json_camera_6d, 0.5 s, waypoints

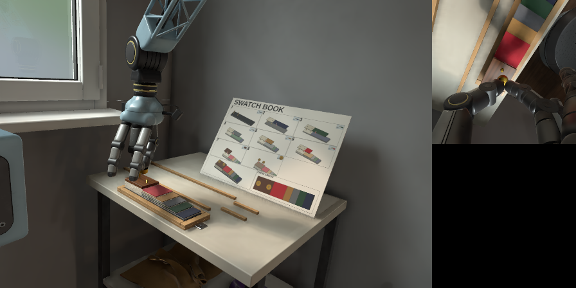R -196 46 810, -9 97 24, -27 21 -94, 0, tips 0 -12 176, 30 99 175, 0 11 178, -30 95 176. Camera 1158, 9 -97 -24
{"arm": {"position": [-0.196, 0.046, 0.810], "rotation": [0.958, 0.147, -0.246, -0.273, 0.211, -0.939], "gripper": 0.000, "thumb": [0.000, -0.012, 0.176], "index": [0.030, 0.099, 0.175], "middle": [0.000, 0.011, 0.178], "ring": [-0.030, 0.095, 0.176]}}

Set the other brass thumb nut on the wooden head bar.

{"arm": {"position": [-0.189, 0.053, 0.811], "rotation": [0.961, 0.140, -0.239, -0.264, 0.206, -0.942], "gripper": 0.000, "thumb": [0.000, 0.006, 0.166], "index": [0.030, 0.098, 0.175], "middle": [0.000, -0.017, 0.162], "ring": [-0.030, 0.095, 0.176]}}
